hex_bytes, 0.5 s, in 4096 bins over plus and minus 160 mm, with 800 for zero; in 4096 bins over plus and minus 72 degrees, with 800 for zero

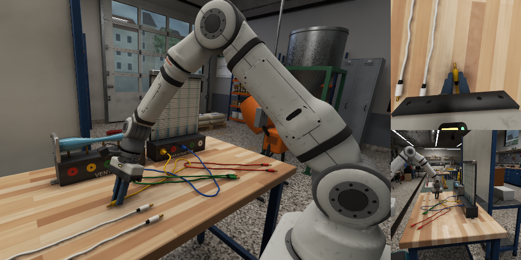R -217 372 541, -20 94 -26, -80 0 60, 12. Camera 1237, 1 25 97, 100 -6 0

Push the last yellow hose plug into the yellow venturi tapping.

8BC8BB5BD7287FA9B3FFF
